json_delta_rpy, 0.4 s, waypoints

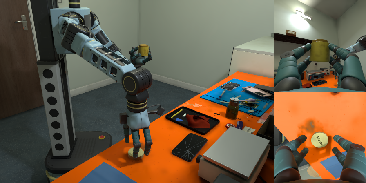R 369 -708 40, 0 0 -100, 31 -95 0, 64, tips 19 -40 131, 19 40 131, -19 40 131, -19 -40 131. L 418 -236 244, 23 -73 65, -95 -30 0, 37, tips 19 26 130, 19 -28 131, -19 -27 131, -19 26 131. Camera 343 -1276 465, 4 92 -39, 100 -4 1

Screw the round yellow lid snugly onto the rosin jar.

{"right": {"position": {"x": -0.6, "y": 0.8, "z": -17.7}, "grip": 0.46, "thumb": {"thumb_x": 0.0, "thumb_y": 7.3, "thumb_z": 0.0}, "index": {"index_x": 0.0, "index_y": -6.8, "index_z": 0.0}, "middle": {"middle_x": 0.0, "middle_y": -6.8, "middle_z": 0.0}, "ring": {"ring_x": 0.0, "ring_y": 6.8, "ring_z": 0.0}}, "left": {"position": {"x": 0.0, "y": -0.1, "z": 0.3}, "grip": 0.20, "thumb": {"thumb_x": -0.3, "thumb_y": -29.0, "thumb_z": -12.0}, "index": {"index_x": 1.0, "index_y": 45.0, "index_z": -25.0}, "middle": {"middle_x": 1.0, "middle_y": 44.4, "middle_z": -25.0}, "ring": {"ring_x": 1.0, "ring_y": -43.0, "ring_z": -24.0}}}
